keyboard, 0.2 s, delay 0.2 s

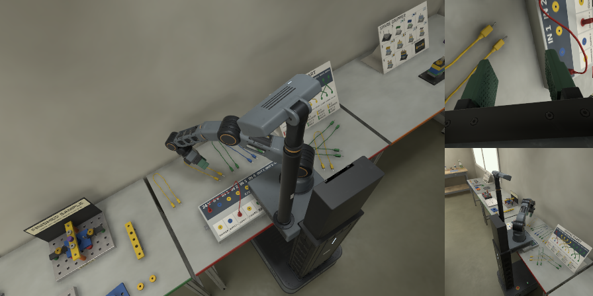R -249 1143 734, 64 72 -27, 33 -58 -75, 60. Base. Camera 1287, -11 81 58, 99 13 0

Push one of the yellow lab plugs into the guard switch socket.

> d11 f5 w4 i7 e8 l6
